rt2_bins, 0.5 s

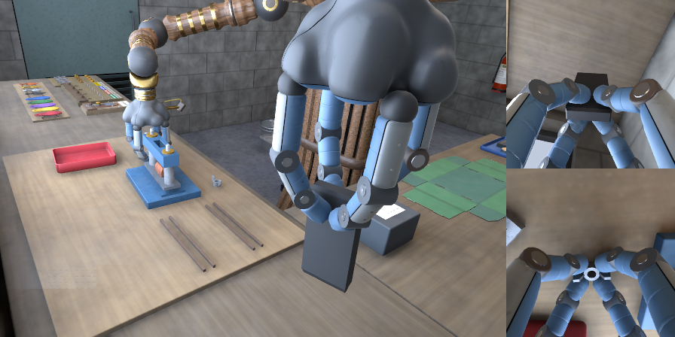R 616 -130 889, 0 0 -100, 76 66 0, 17, tips 0 -18 178, 20 1 178, 0 18 177, -17 1 177. L 745 682 1192, 0 -1 -100, -88 47 0, 17, tips 0 19 178, 17 3 177, -4 -18 178, -19 -4 177. Base. Camera 990 857 1362, -56 -70 -44, -80 60 7

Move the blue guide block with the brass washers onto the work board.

0 128 129 178 128 128 130 185 128 111 129 144 128 129 128 145 129 111 128 129 128 128 128 128 128 128 253 128 128 128 128 128 128 128 128 128 128 128 128 128 128 128
